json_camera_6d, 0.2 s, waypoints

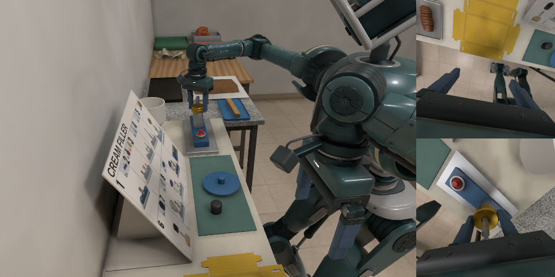R -39 -122 1099, 0 86 50, -88 -24 40, 51. L 172 125 443, 0 86 51, -12 -50 86, 110. Base. Camera 567, 0 -86 -50
{"right": {"position": [-0.039, -0.122, 1.099], "rotation": [-0.467, 0.446, -0.763, -0.884, -0.236, 0.403], "gripper": 0.051}, "left": {"position": [0.172, 0.125, 0.443], "rotation": [-0.992, 0.059, -0.110, -0.124, -0.503, 0.855], "gripper": 0.110}, "base": [0.000, 0.000, 0.000]}

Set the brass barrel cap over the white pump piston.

{"right": {"position": [-0.039, -0.123, 1.098], "rotation": [-0.475, 0.446, -0.759, -0.880, -0.240, 0.410], "gripper": 0.042}, "left": {"position": [0.172, 0.125, 0.443], "rotation": [-0.992, 0.059, -0.110, -0.125, -0.503, 0.855], "gripper": 0.110}, "base": [0.000, 0.000, 0.000]}
